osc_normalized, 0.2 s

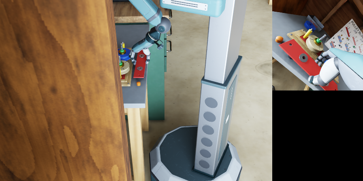R 297 83 890, 3 -8 -100, 92 39 0, 45, tips 15 16 124, 24 76 125, 6 76 126. Base. Camera -408 1299 1847, 40 -66 -63, -87 -48 -6

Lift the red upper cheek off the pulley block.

[0.000, -0.002, -0.021, 0.000, 0.000, 0.000, 0.37, 0.000, 0.000, 0.000, 0.000, 0.000, 0.000, 0.000, 0.000, 0.000, 0.000, 0.000, 0.000]
